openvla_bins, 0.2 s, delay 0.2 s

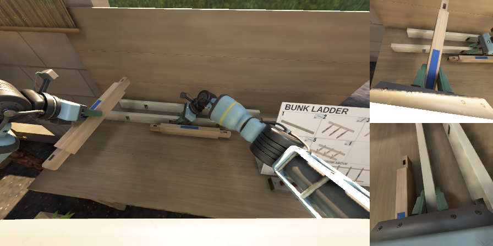R -41 -17 679, -68 43 59, 11 -74 66, 22. L -332 -39 452, 22 3 98, 95 24 -22, 26. Base. Head 0 48. Camera 532, 0 -67 -74

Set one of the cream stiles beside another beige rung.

128 128 128 128 128 128 1 110 147 126 125 119 120 0 128 128 128 128 128
